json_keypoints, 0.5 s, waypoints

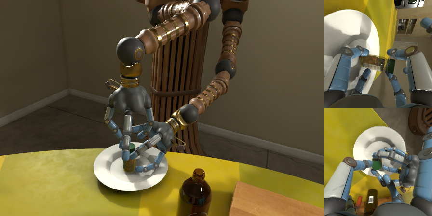R 724 -569 157, 0 0 -100, 32 95 0, 51, tips 0 -35 179, 146 0 157, 0 35 179, -146 0 158. L 729 -563 64, 28 -90 -34, 75 -3 66, 78, tips 0 48 179, 48 0 179, -1 -49 179, -48 0 179. Camera 1403 -746 614, -82 35 -45, 36 93 7
{"right": {"points": [723.8, -569.1, 277.2, 712.3, -602.5, 157.2, 735.2, -535.7, 157.1], "thumb": [0.0, -34.8, 178.8], "index": [146.2, 0.0, 157.4], "middle": [0.2, 35.4, 179.1], "ring": [-145.9, -0.3, 157.7]}, "left": {"points": [695.7, -455.7, 105.2, 765.1, -564.7, 96.2, 692.3, -562.1, 31.4], "thumb": [0.0, 48.5, 178.7], "index": [48.0, 0.3, 179.3], "middle": [-0.5, -48.6, 178.5], "ring": [-48.4, -0.3, 178.8]}}

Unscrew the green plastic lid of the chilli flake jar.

{"right": {"points": [725.6, -569.3, 270.8, 715.3, -599.3, 150.8, 735.8, -539.4, 150.8], "thumb": [0.0, -31.2, 177.7], "index": [145.2, 0.0, 157.4], "middle": [0.2, 29.6, 176.8], "ring": [-144.9, -0.3, 157.8]}, "left": {"points": [695.9, -456.1, 100.6, 760.8, -565.1, 87.9, 696.6, -562.9, 31.2], "thumb": [0.0, 40.5, 178.7], "index": [38.9, 0.0, 179.1], "middle": [0.1, -42.8, 178.5], "ring": [-40.9, -0.3, 178.9]}}
